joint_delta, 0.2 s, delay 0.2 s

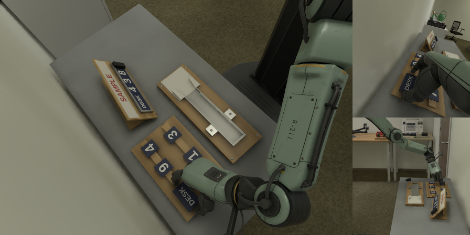R joints -35 37 31 -45 -77 144, 667 217 841, 41 2 -91, 6 -100 0, 46, tips 20 12 149, 19 101 150, 8 53 90, -13 49 80. Torso joints 792. Base. Camera 665 256 1457, -16 -35 -92, -80 59 -9

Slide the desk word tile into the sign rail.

R500508477498511511499t500500500i500501500m500500500r500500500 B500500500
